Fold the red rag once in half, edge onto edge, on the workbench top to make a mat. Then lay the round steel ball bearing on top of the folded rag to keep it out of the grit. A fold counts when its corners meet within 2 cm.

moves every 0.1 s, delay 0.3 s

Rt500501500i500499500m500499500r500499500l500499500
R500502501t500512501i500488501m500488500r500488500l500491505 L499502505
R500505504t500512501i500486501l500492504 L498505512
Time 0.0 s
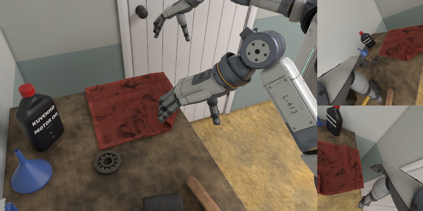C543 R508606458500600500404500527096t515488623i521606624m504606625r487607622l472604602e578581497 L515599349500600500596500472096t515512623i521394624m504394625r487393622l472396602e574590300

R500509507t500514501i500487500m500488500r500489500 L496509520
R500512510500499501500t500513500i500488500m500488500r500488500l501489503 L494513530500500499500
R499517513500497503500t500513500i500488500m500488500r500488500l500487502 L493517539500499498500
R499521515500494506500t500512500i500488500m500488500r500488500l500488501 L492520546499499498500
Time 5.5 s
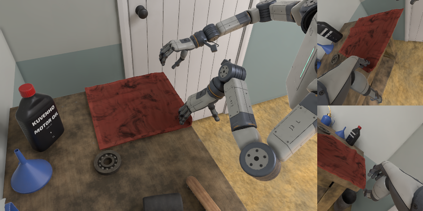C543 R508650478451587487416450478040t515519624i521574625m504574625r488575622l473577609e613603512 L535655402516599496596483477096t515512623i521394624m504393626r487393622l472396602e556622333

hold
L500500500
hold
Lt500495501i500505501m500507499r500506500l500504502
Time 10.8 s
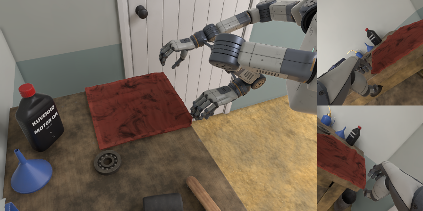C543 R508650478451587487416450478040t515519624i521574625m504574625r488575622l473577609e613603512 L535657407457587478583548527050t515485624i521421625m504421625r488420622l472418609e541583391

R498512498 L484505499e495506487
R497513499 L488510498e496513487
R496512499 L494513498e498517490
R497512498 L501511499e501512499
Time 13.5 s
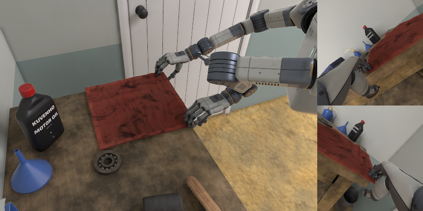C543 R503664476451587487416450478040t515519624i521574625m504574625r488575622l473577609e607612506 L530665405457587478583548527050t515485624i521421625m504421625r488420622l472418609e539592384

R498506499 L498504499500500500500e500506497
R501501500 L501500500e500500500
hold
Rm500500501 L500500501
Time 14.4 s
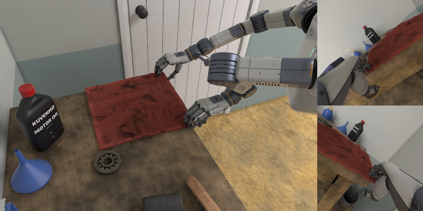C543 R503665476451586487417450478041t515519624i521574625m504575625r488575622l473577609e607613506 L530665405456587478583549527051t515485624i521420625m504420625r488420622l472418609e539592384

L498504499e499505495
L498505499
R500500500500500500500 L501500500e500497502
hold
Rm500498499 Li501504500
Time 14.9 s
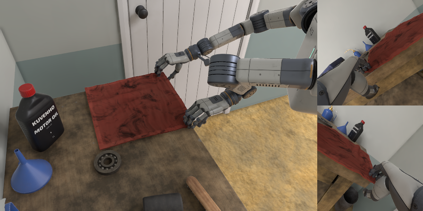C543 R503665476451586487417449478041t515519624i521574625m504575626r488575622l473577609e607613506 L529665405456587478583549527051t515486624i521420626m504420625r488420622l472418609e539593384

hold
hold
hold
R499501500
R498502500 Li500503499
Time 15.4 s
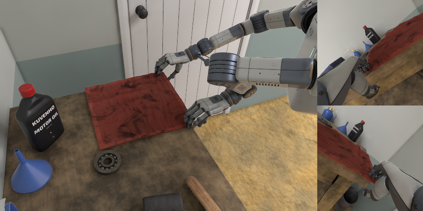C543 R503665476451586487417449478040t515519624i521574625m504574625r488575622l473577609e607613506 L530665405456587478583549527050t515486624i522420626m504420625r488420622l472418609e539592384

R498503500
R498505500 Li499503499
R500500500m500501501 L500500500i499503500
hold
R500501500m500501501
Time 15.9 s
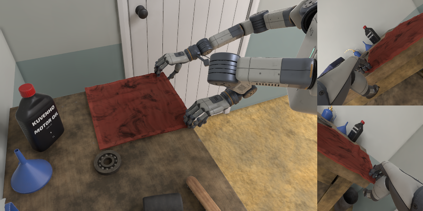C543 R502665476451586487417449478039t515519624i521574625m504573624r488575622l473577609e606613506 L530665405456587478583549527050t515486624i522421625m504420625r488420622l472418609e539592384

Rm500501501 Li500502500
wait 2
R501501500t500505500i500496500r500495500l500494500 Lt500495500i500506500m500505500r500505500l500505500
R503501501m500499500 L501500501i500505500
R503500501i500496500r500494500l500495500 L502500501t500495500m500505500r500505500l500505500
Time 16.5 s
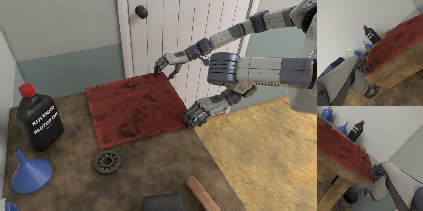C543 R502665476451586487417449478040t515519624i521574625m504575626r488575622l473577609e606613506 L530665405456587478583548527050t515486624i521422625m504420625r488420622l472418609e539592384

R503499501t500504500i500501500r500494500l500495500 L502500501t500496500i500505500m500505500r500505500l500505500
R502499501i500501500r500494500l500495500 Lt500496500i500505500m500505500r500505500l500505500
R501499501t500503500r500494500l500495500 L501499500t500496500i500505500m500505500r500505500l500505500
R500498500t500503500r500494500l500496500 Lt500496500i500506500m500506500r500505500l500505500
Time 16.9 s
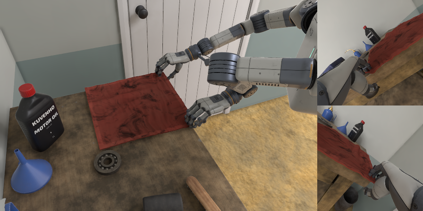C543 R503665476451586487417449478034t515524624i521572625m504574626r488568622l473571609e607613506 L530665405456587478583549527041t515481625i521424625m504426625r488425622l472424609e539592384

Rt500504500r500494500l500496500 L500500500t500495500i500506500m500506500r500505500l500505500
R499498500r500494500l500496500 L500500500t500495500i500507500m500506500r500505500l500505500
R498498500t500504500r500494500l500496500 L500500500t500495500i500507499m500507499r500505500l500505500
R497499500r500494500l500496500 L499500500t500495500i500508499m500508499r500505500l500505500
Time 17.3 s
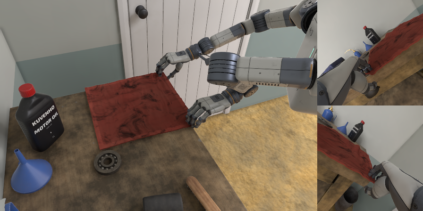C543 R504664477451586487417449478030t515528624i521573625m504574626r488560622l473564609e608612506 L530664405456587478583549527032t515476625i521428626m504430626r488432622l472431609e539592384

R497499499t499503500r500495500l500496500 L498500499t500495500i500508499m500507499r500505500l501505500
R497499499t499504500l500496500 L497500499t500495500m500507499r500505500l501505500
R498499499l500496500 L498500499t500495500i500507500m500507499r500505500l500505500
Rt500504500l500496500 L498500499t500495500i500506500m501507500r500505500l500505500
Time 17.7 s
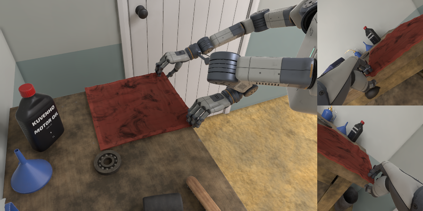C543 R503663477451586487417449478027t516532624i521573625m504574626r487554622l472560609e607612506 L530664405456587478583549527022t515470625i521432626m504435626r488438622l472437609e539591384

Rt500504500 L497501499t500495499i500507499m501507499r500506500l500505500
Rt500504500 L497501499t499495500i500508499m500507499r500506500l500505500
Rt500504500 Lt499496500i500507499m500507499r500506500l500505500
Rt500504500 L500502500t500496500i500507499m500506499r500505500l500505500
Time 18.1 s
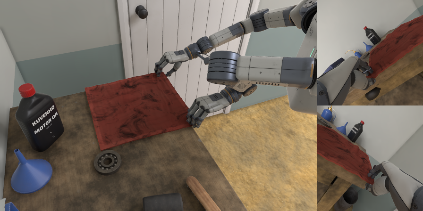C543 R502663476451586487417449478022t515537624i521573625m504574626r488551622l472554609e607612506 L529663405456587478583549527008t516463625i521439626m504441626r488445622l472444609e539591383

R500499500t500501500i500499500m500499500r500505500l500503501 L501501500t500494500i500507499m500502499
R499497500t501506498i500495499m500496499r500516500l500515500 L501500500i500507499
R499495500t500502500i500495500m500495500r500504500l500507500 L500499500t500496500i499503499
R500495500i500496500m500495500r500494500l501494500 L499498500t501495497i499507497m500503499
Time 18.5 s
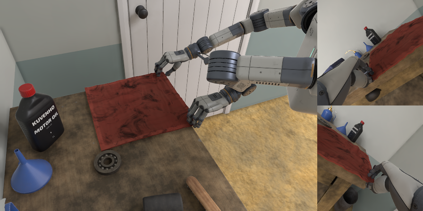C543 R502663476451586487417449478017t515541624i521573625m504574626r488551622l472553609e607612506 L528662405456587478583549527000t515458624i521444626m504446626r487452622l472450609e538590383

R501494500i500497500m500495500r500494499l501494500 L499495500t502484494i499513496m501507498
R500494501i500496500m500495500r500494499l501493500 L499494500t503476490i499517494m501509497
R500496501i500496500m500495500 L500496500t503474489i498517493m501508497
Ri500496500m500495500
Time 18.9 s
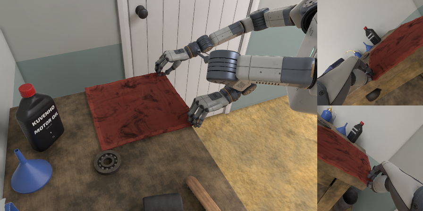C543 R502661476451586487417449478010t515544624i521568625m504569625r487557622l472560610e607611507 L528662405456587478583548527000t515456625i521446626m504447625r488453622l472451609e538589383

Ri500496500m500495500 Lm501508496
Ri500496500m500495500 Lt501505501i497499500m500501499r500498500l500499500
Ri500496500m500495500 Lt500507501i497498501m499500500r500496500l500496500
Ri500496500m500495500 Lt500503500i498501500m499501500
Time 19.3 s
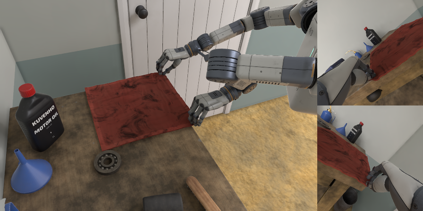C543 R502660477451586487417449478004t515543624i521562625m504562625r487551621l473553610e607610507 L528660405456587478583548527000t514450623i524451625m504449626r488453622l472451609e538588382

Ri500495500m500495500 Lt501502500i499502500
Ri500495500m500494500 Lt501501500
Ri500495500 Lt501502500i501500500
Rt500502499i500497499m500499499 Li500499501
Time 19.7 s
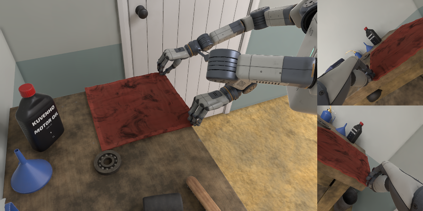C543 R502660477451586487417449478000t515543624i521557625m504555626r487551621l473553610e607610507 L528660405456587478583548527000t513455624i522449626m503449626r488449622l472448609e538588382

Rt501513495i499494497m500497498 Lt501501500
Rt501512496i499495498 Lt500500499i500501500
Rt501504499i500498500m500499500 Lt500499499
Lt500498499
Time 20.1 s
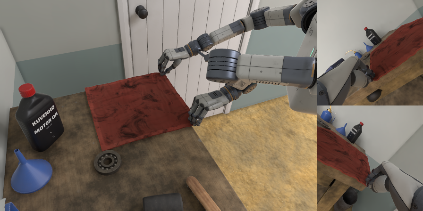C543 R502660476451586487417449478000t515543624i521553625m504551625r487551621l473553610e607610507 L528660405456587478583548527000t513456623i522449626m503449626r488449622l472447609e538588382

R500496500t501499500i500500499m500502500r500503501l499503500 L500496500t500503501i500497501m499496501r500496500l499496501e501494504
R500491500t500487501i500513501m500513501r500512501l499510501 L500491500t500519502i502484502m499485502r499482502l498483503e500489503
R502490500t500478501i501521500m499524500r500522501l499522501 L501489500t500534502i501471502m499472501r500471501l499471501e500489502
R504492500t500474500i500516500m500519500r500523500l500523500 L502489500t501533500i500466500m501466500r500471499l501474499e501488504
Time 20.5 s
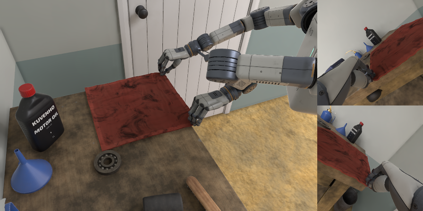C543 R502659476451586487417449478000t515544624i521554626m504551625r487551621l473553610e607610507 L528660405456587478583548527000t513456623i523449626m503449626r488449622l472447609e538588382

R505493500t500482499i500513499m501512499r501513499l501513499 L504491501i499477498m501478498r501482498l501484498e501491504
R505496500t500490499m501507499r500508499l501508498 L504495502i498487497r500491498l502491498e502494506
R503499499m500505500 L503498502l502495498
Li499497498l501497499
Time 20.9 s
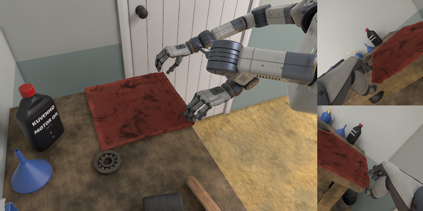C543 R503655476451586487417449478038t515520625i521573626m503573626r487574622l472576611e608608509 L529655405456587478583548527056t514489625i523420629m503416627r487418623l471417611e538583384

Lt501500501i499500499m501501500r500499500
Rl500501500
Lt501499500
R500503499 L499505499
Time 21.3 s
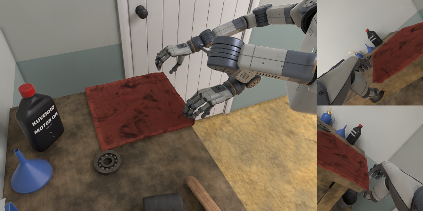C543 R504655476451586487417449478050t515514624i521579625m504579625r487579622l472581609e609608509 L530654405456587478583548527067t514494624i522412626m503412626r487412621l472410609e538581385

R499508498 L498513499
R497513498 L496517499
R496517499 L493516498
R496517499 L493515498
R497514499 L495512498
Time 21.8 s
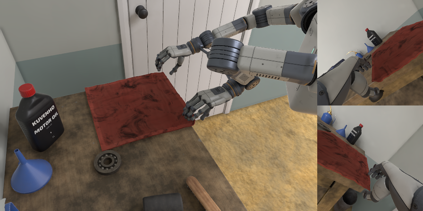C543 R504656476451586487417450478050t515514624i521579625m504579625r487580622l472582609e609609509 L530656405456587478583548527066t515493624i521413626m504413626r487412621l472410609e539583385

R499512499 L497509498
R500509500 L499506499
R500505500 L500504500
R500504500 L500503500
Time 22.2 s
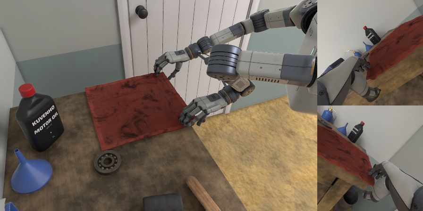C543 R503663475451586487417449477050t515514624i521579625m504579625r487580622l472582609e607612506 L527663404456587478583548527066t515493624i521413626m504413626r487412621l472410609e539587385

R500505500 L500503500
R500506500 L500503500
R501506501 L502503501
R503506501 L505503502m500500499
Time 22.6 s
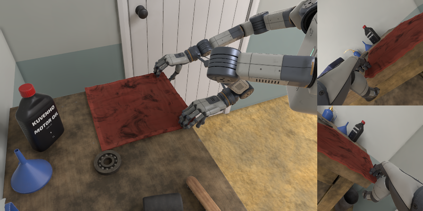C543 R503665475451586487417449478050t515514624i521579625m504579625r487580622l472582609e607614505 L527665404456587478583548527066t515493624i521413626m504413626r487412621l472410609e539589385

R504506502 L508503503i500502499
R506505502 L511503504m499502499
R507505503i499499500m501496500 L512502505
R507505503m501494500 L512502505i500504500
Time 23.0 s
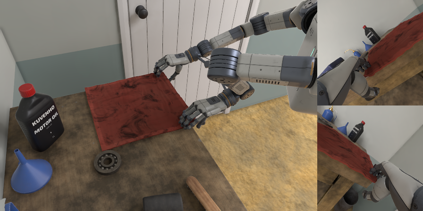C543 R503666475450586487417448478052t515514624i521580625m504581625r487580622l472582609e607615505 L528666404456587478583549527068t515493624i521411626m504411625r487412621l472410609e539590386

R506505503i499498500m501493499 L511503504i501504501m500503501
R505506502i500497500m500492499 L508503503i501505501
R504506502m500491499 L505503502
Ri500496500m500490499 Li500507501m500505500
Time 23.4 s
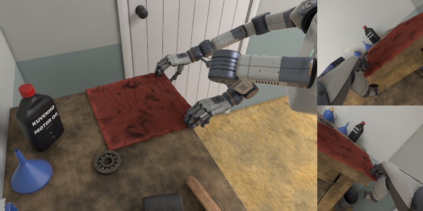C543 R505666476450586487417448478054t515514624i521581625m504584626r487580622l472582609e609615505 L532666406456587478583549527068t515493624i521410624m504411625r487412621l472410609e541593388

Rm500489498
Rm500489498 Li500508500m500506499
Rm499489498 L501503500m500506500
R502504501501500497500m499489498 L501499500i500508500
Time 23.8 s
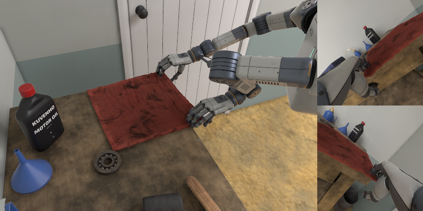C543 R506666476449585487418448478052t515514624i521580626m504582626r487580622l472582609e610615506 L534666407455587478582550527068t515493624i521410625m504411625r487412621l472410609e541594389

R501500501501500496500i501497499m500489498 L500494500501500497500
R501498502501501496500 L502487501501500497500i500506500e497483500
R502497502i501500500m500492499 L506481502m500500499e500475508
R501495501500500499500i500501500m500502501 L510483504500500499500i500497500m500497500e503481511
R500495501m500507501 L511490504i500495500e505488512
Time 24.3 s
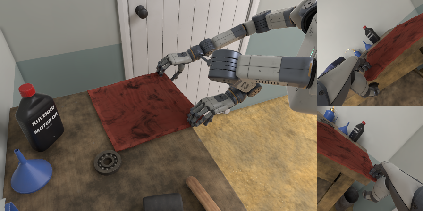C543 R506665476451587488417450477048t515514624i521577625m504576624r487580622l472582609e610613506 L534664407457588478584548527062t515493624i521417625m504416625r487412621l472410609e541592388

R500497501i499501500m500507501 L507496502i500495500
L503499501m500499500
hold
Rm500501500
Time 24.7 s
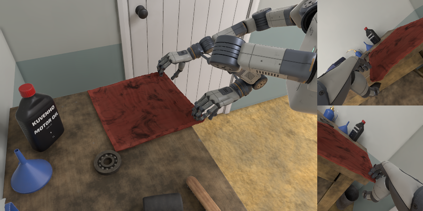C543 R506664477453587488416451477048t515514624i521578625m504576625r487580622l472582609e610611507 L538658408458588479584547527064t515493624i521415625m504414625r487412621l472410609e542585392

Rt500502500i500499500m500499500r500499500l500498500 Lt500498500i500502500m500501500r500502500l500501500
R498500500499500501500t500505500i500495500m500496500r500495500l500494500 L498504499500500501500t500494500i500506500m500505500r500505500l500505500
R495500501499500502500t500505500l500494500 L495509498r500505500
R493500501t500505500i500496500m500496500r500495500l500494500 L492512497500500501500t500495500i500505500m500505500r500505500l500505500e498512494
R492499501t500504500i500496500m500496500r500495500l500494500 L491513497499500501500t500496500i500505500m500505500r500505500l500505500e496514490
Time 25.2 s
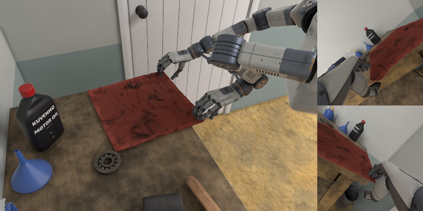C543 R506663477453587488416451477048t515515624i521578625m504578625r487579622l472581609e610611508 L538658408458588478584547527064t515492624i521414625m504414625r487413621l472411609e542584393

R493498500t500504500i500496500m500496500r500495500l500494500 L493509497t500496500i500505500m500505500r500505500l500505500e497512491
R495498499t500504500i500496500m500496500r500495500l500495500 L495503498t500496500i500505500m500505500r500505500l500505500
R497499499t500504500i500496500m500496500r500495500l500495500 L497499499t500496500i500505500m500505500r500505500l500505500
R497498500t500504500i500496500m500496500r500495500l500495500 L498498499t499496500i500505500m500505500r500505500l500505500
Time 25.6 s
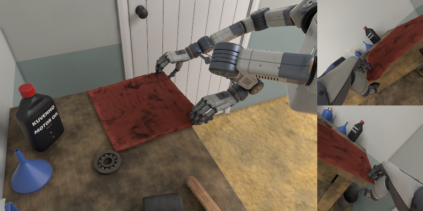C543 R503663478451587487416450478036t515521624i521572625m504572625r487572622l472572609e607611507 L535664407457587478583548527050t515486624i521422625m504421625r487420621l472419609e542589391

R498499500t500504500i500496500m500496500r500495500l501495500 L498498499t499496500i500505500m500505500r500505500l500505500
R498499499t500504500i500496500m500496500r500495500l501495500 L497498499t500496500i500505500m500505500r500505500l500505500
R498499499t500504500i500496500m500496500r500495500l500495500 L497499499t500496500i500505500m500505500r500505500l500505500
R497498499t500505500i500496500m500496500r500495500l500496500 L497499499t500496500i500505500m500505500r500505500l500505500e498501495
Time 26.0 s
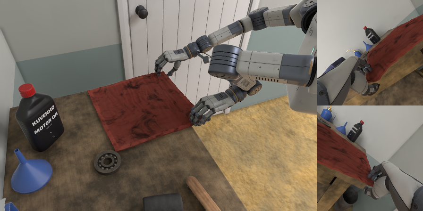C543 R502662477451586487416450478027t515526624i521567625m504567625r487565622l472566609e606610507 L534663406457587478583548527039t515481624i521428625m504427625r487426621l472425609e541590389

R497498499t500505500i500496500m500496500r500495500l500496500 L497498499t500496500i500505500m500505500r500504500l500505500
R497498499t500505500i500496500m500496500r500495500l500495500 L498498500t500496500i500505500m500505500r500504500l500505500
R498499499t500505500i500496500m500496500r500495500l500495500 L498499500t500496500i500505500m500506500r500504500l501505500
R498499499t500505500i500496500m500496500r500494500l500495500 L498499499t500495500i500505500m500506500r500504500l501505500
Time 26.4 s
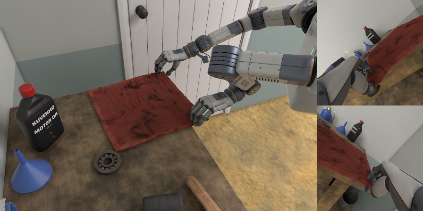C543 R501662477451587487416450478018t515530624i521562625m504563625r487560622l472560609e605610507 L533663406457587478583548527029t515477624i521434625m504433626r487432621l472431609e540589388

R498499500t500505500i500496500m500496500 L499498499t500495500i500505500m500506500r500505500l500505500
R500499501t500505500i500495500m500495500 L501498501t500495500i500505500m500506500r500505500l500505500
Rt500505500i500495500m500495500 L503499502t500495500i500505500m500506500r500505500l500505500
Ri500495500m500495500 L503500501t500495500i500506500m500506500r500505500l500505500
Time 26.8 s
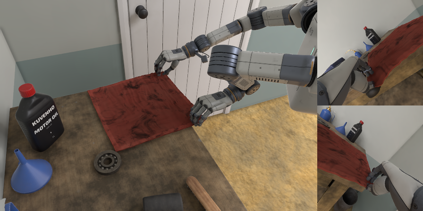C543 R500661476451586487416450478005t515537624i521557625m504557625r487552622l472553609e604609506 L532662406457587478583548527015t515471624i521441625m504441626r487438621l473438609e540589387

R501500500t500508498i500496499m500499500 L503500501t500495500i500506500m500506500r500505500l500505500
Rt501517493i500491496m500497498 L503500501t500495500i500506499m500506499r500505500l500505500e502498505
Rt501516494m500497498 L503499501t500495500i500506498r500505500l500505500e502498505
Rt501506498i500496498m500499499 L503499501t500495500r500505500l500504500e502498505
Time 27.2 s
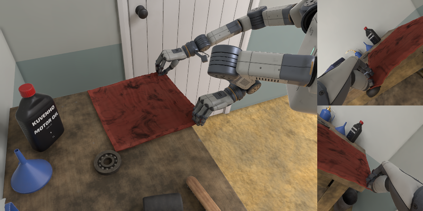C543 R500661477451586487416450478000t515541625i521553626m504551625r487551622l472552609e604609507 L533662406457587478583548527002t515465624i521447626m504448626r487444621l472445609e540589387

R500499500t501503499i499497499m501500500 L502499501t500494500m500501500r500505500e501498503
R500496500 L501497501t500493499e500497501
R500495500t500503499 L501495500t500492499e500495501
R500494500m500499500 L500494500t500497499i499500500m500497500r500496500l501496500e500494501
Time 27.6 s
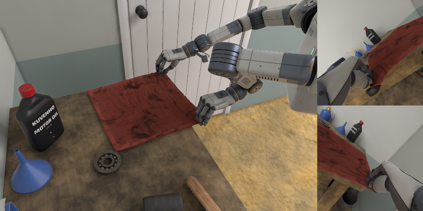C543 R500661477451587487416450478000t515544624i522553626m504551624r487551622l472552609e604609507 L534661407456587478583548527000t515461625i521451625m504453625r487451622l472450609e541588389

R500495500 L500496500e500495501
L500498500i500501500r500497500l500497500
Lt500496498i500502499m500500499
Li500503499
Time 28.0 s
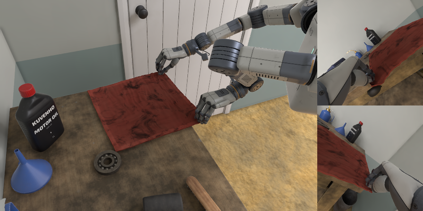C543 R500659477451586487416450478000t515543624i521553626m505551625r487551622l472552609e604608507 L534659407457587478583548527000t515459625i521449626m504451626r487451622l473449609e541586390

Lt501495499
Lt501494499i500504499m500501500
hold
Ri500497499 Lt500496499i499503499
Rt500503499 Lt500498499i499502499m501500500
hold
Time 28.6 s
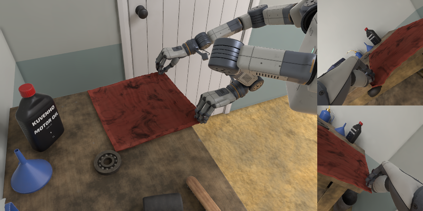C543 R500658477451586487416450478000t515543624i521553626m504551625r487551622l472552609e604608507 L534659407457587478583548527000t515458625i521448626m504450625r487449622l472447609e541585390

hold
Lt501495499i500501500
Lm499500500
R499497501t500501499i500499499m500502500r500502500l500502501 L500497500t501497499i500499500m499498500r500498500l500498500
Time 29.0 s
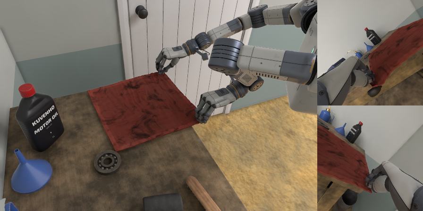C543 R500658477451586487416450478000t515543624i522553626m504551625r487551622l472552609e604608507 L534659407457587478583548527000t514460625i521450625m505450625r487449622l472447609e541585390

R499489502t500487502i501512502m499511502r500509501l496513503 L499490501501500500500t500511501i501487502m499489501r500490502l498487503
R500484503500500501500t500470502i501528502m499529502r499528502l498528502 L499485502t500529501i501473502m500472502r499472502l497474502e499485500
R502486503t500466501i499534500m500530501r500537500l500531499 L502486502t501533500i500461500m500464500r500464499l501470499e501485504
R504494502t500473499i498523498m500520499l503520497 L504493502t501526498i499475498r501473498e503492505
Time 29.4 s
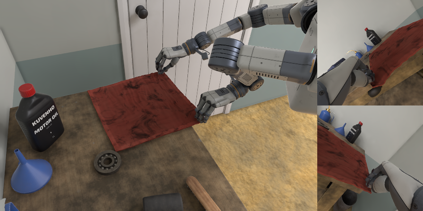C543 R500657477452587487416450478000t515543624i522554626m504553625r487552622l472554610e604607508 L534658407457587478583548527000t514460625i521449626m504448625r487448622l472446610e541585390

R505504502t500486498i499511498m500513498r501513498l503512497 L504504502i499486497l502489498
R503514501l502507498 L503513501l501494498
R500519500l501504499 L500519500l500495498e501519500
R496521498 L496521499e499521495
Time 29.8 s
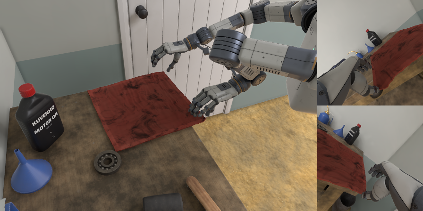C543 R500653478451586487417449478061t515509626i521587627m504583627r487587623l471586610e605604509 L535653408457588479583548527062t515491626i521415627m504414626r487413622l472415610e541580390

R493520498 L493520497e498519492
R490515497 L491515496e497515489
R489509496 L489509495e496509488
R488504495 L488504495e496503489
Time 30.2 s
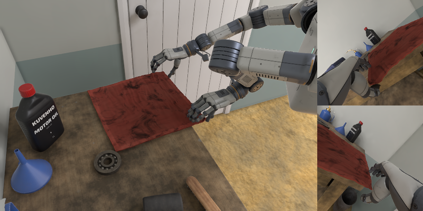C543 R500661478451586487417449478071t515504624i521590626m504590625r487590622l473592608e605608507 L534662407457587478583548527072t515497624i521410625m504410626r488410622l472408608e541587391

R489501496 L489501496e496500490
R492500497 L492501497e497502491
R495500498 L495500498e498504492
R497500499 L497500499e499505494
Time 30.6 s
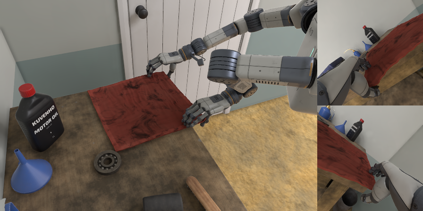C543 R495665476451586487417449477072t515503624i521590626m504590625r488590622l473592608e600610504 L530665406457587478583548527072t515497624i521410625m504410626r488410622l472408608e540591386

R499500500
hold
hold
hold
